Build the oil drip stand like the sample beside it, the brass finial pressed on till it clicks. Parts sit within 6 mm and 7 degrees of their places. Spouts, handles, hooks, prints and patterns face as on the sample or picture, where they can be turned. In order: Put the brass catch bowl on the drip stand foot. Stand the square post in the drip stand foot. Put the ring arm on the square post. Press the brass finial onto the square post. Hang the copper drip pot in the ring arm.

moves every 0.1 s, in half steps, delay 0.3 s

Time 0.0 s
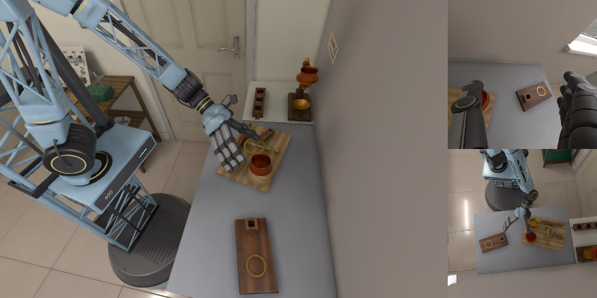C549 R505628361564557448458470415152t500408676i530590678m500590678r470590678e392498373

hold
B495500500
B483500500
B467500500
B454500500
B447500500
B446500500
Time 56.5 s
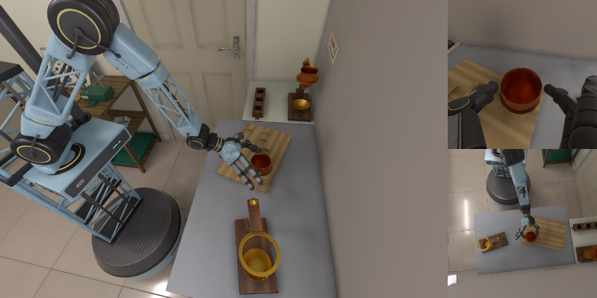C549 R519679384583556492491499400092t500439676i530622660m500555678r470619662e419533382

Rm500495500
Rt500504500m500495500
Rt500505500m500495500
Rm500501500
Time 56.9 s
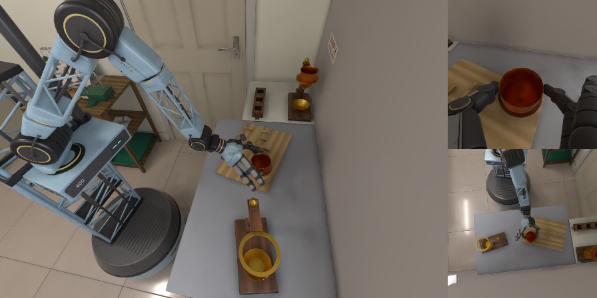C549 R520681384583556492491499400083t500443676i530622660m500549678r470619662e420535382

Rt500503500i500502498m500495500r500505495
Rt500506499i500499501m500488498r500502498
Rt500509499i500495504m500482497r500497502
R500496500i500492506m500484497r500495504
R499476498t500511499i500491507m500483497r500495504
R499452498i500492506r500497502
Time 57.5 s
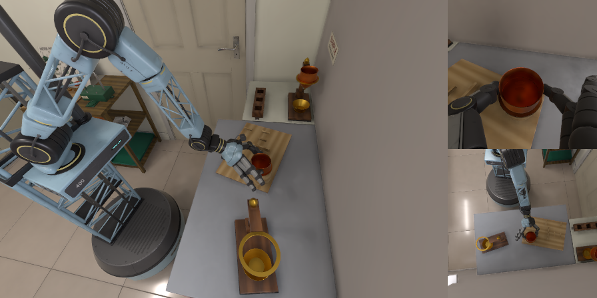C549 R520681384583556492491499400076t500446676i530621660m500546678r470618663e420535382

R501424496i500492505r500498501e449448503
R503408489501502502500i500497502r500498501e435440505
R507400475501506502500i500498501r500497502
R510402457501510502500i500496502r500495503
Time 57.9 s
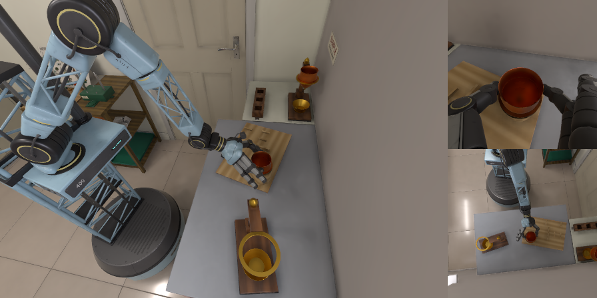C549 R520676384583556492491499400075t500447676i530612668m500545678r470610669e417531381

R515408445501510502500
R515412439501510502500i500496502
R516416428500512500500i500495502r500497501
R513420425500512500500
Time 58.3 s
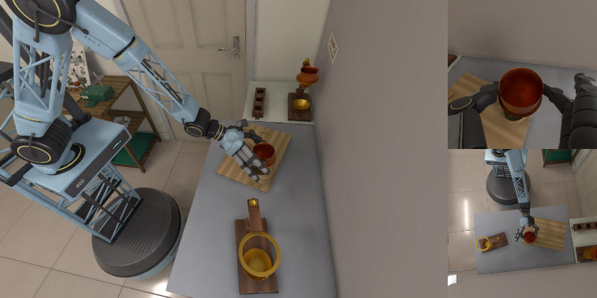C549 R521657378582557489487499401075t500447676i530606671m500545678r470606671e403519382

R511426421500512500500i500495502r500497502
R508430416498514501500i500495502r500495502
R504438411498516501500
R500442410500516500500r500498501
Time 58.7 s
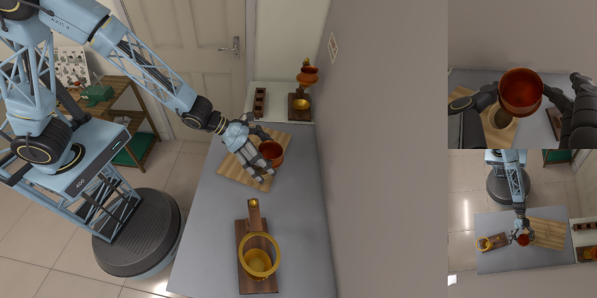C549 R524639364580557483479499402074t500447676i530599674m500545678r470602673e392512379

R493450404502516499500r500497501e482490503
R490456399502516499500e486492502
R483468398500518500500e491496499
R477480398500520500500e497498497
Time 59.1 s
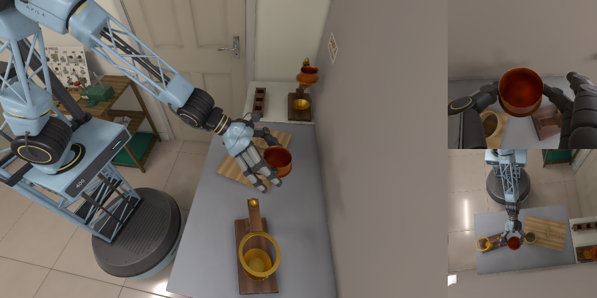C549 R525625346577558475469499405074t500447676i530595676m500545678r470597675e386508379

R473490397502520499500e502500493
R468498397502520501500e506502492
R464506398501520502500e509506489
R464514402500520500500e513508488
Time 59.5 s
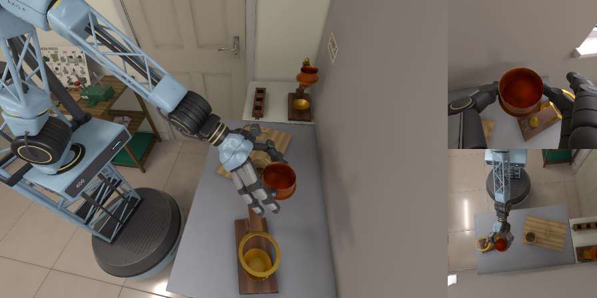C549 R521618324574558466458500409074t500447676i530595676m500545678r470594676e384507378

R461524407502522499500
R464530417502520499500
R471528440500516500500
R479524460500510500500
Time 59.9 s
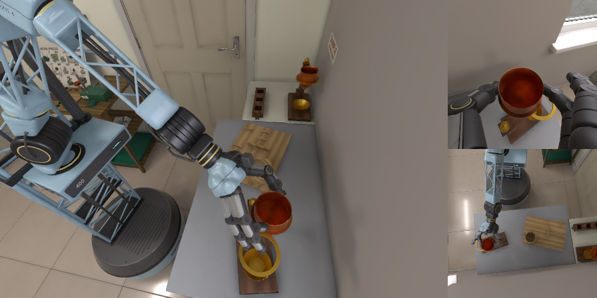C549 R514619302568559456445501417074t500447676i530595676m500545678r470594676e385508374

R490516482
R495510491500502500500
R498506501
R501504502
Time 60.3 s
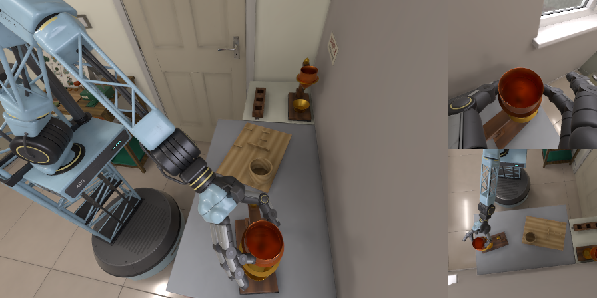C549 R508625288563560450436502423074t500447676i530595676m500545678r470594676e389510371

hold
hold
hold
hold
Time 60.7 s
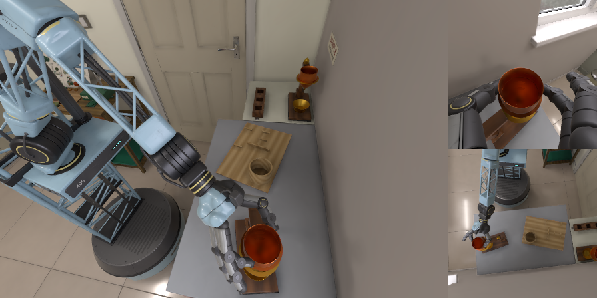C549 R507627287562560449435502424074t500447676i530595676m500545678r470594676e390510370

R499520502498500501500
R498542507
R498560507498500501500
R498560507498500499500
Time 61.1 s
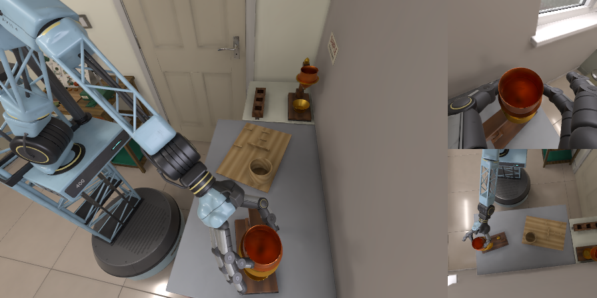C549 R507627287562560449435502424074t500447676i530595676m500545678r470594676e390510370

R499548504
R501532504
R498522501
R496518501
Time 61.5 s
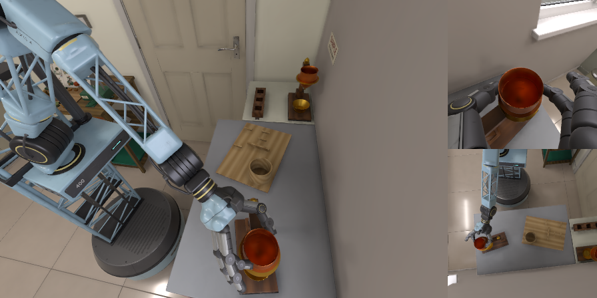C549 R507638288562559448435501424074t500447676i530595676m500545678r470594676e395514366

R498510501
hold
hold
hold
